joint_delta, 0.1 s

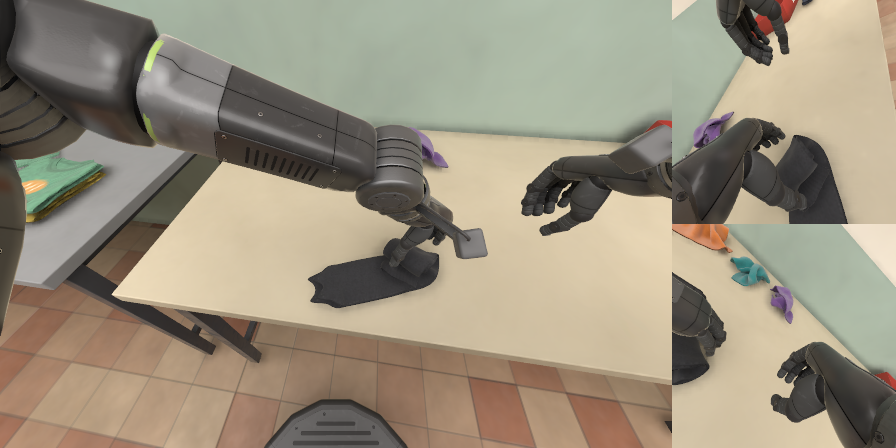R joints 119 81 -75 127 82 -87 47, 446 -326 138, 0 0 -100, 100 -1 0, 25, tips 15 27 124, 21 67 125, 4 67 125, -13 68 121, -28 69 110. L joints 138 3 -113 101 97 -36 42, 443 -150 57, -2 3 -100, -52 85 3, 87, tips 15 4 124, 21 -98 126, 4 -97 126, -13 -98 122, -27 -96 107. Torso joints 131. Base. Head 0 34. Camera 206 -3 399, 66 0 -75, 0 -100 0

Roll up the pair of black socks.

R498500498500498502500500t500499501i500501500m500500500l500500500 L491499496502485504510499t500500500i500500500m500500500r500500500l499498499 B500500500 E500500
